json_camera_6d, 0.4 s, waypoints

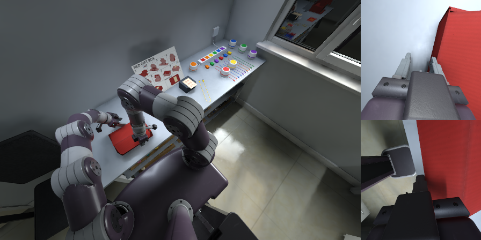R -243 151 792, -12 66 74, -62 -63 46, 0. L -424 15 901, 29 17 94, 64 70 -32, 50. Base. Camera 869, 0 -50 -86
{"right": {"position": [-0.243, 0.151, 0.792], "rotation": [-0.774, 0.406, -0.485, -0.621, -0.633, 0.462], "gripper": 0.000}, "left": {"position": [-0.424, 0.015, 0.901], "rotation": [0.714, -0.694, -0.090, 0.639, 0.699, -0.321], "gripper": 0.050}, "base": [0.000, 0.000, 0.000]}

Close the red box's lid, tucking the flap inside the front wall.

{"right": {"position": [-0.249, 0.142, 0.790], "rotation": [-0.775, 0.406, -0.484, -0.621, -0.633, 0.462], "gripper": 0.000}, "left": {"position": [-0.424, 0.015, 0.901], "rotation": [0.714, -0.695, -0.090, 0.639, 0.698, -0.322], "gripper": 0.050}, "base": [0.000, 0.000, 0.000]}
